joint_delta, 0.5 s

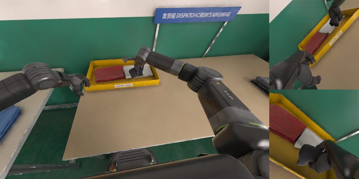R joints 80 25 -78 76 50 -72 54, 629 -107 98, -5 0 -100, 100 0 -5, 18, tips 15 26 125, 21 59 126, 4 59 125, -13 53 122, -27 54 109. L joints 77 64 -72 122 60 -70 46, 460 227 152, -1 0 -100, -97 25 1, 50, tips 15 -14 124, 21 -79 125, 4 -79 125, -13 -80 122, -27 -82 110. Torso joints 275. Base. Head -8 48. Camera 97 -10 559, 62 -9 -78, -14 -99 1

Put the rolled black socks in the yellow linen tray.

R469473499423511534459485t501504499i500498499m500499499r500499500l500500500 L500500500500500500500499t500501500r500499500l500500500 B500500500
